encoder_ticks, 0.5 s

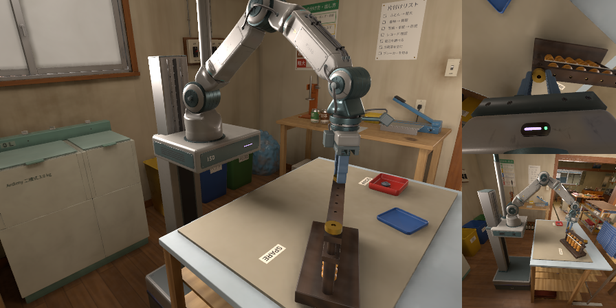R joints -11 42 -21 89 18 52 128, 631 -32 197, 0 0 -100, 58 -81 0, 27. Torso joints 599. Base. Camera 901 -669 489, -68 66 -33, 70 71 -4
1926,2530,1810,3058,2252,2641,3507,27,599,0,0,2048

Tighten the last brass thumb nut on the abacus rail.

1967,2521,1873,3059,2197,2632,3277,39,599,0,0,2048
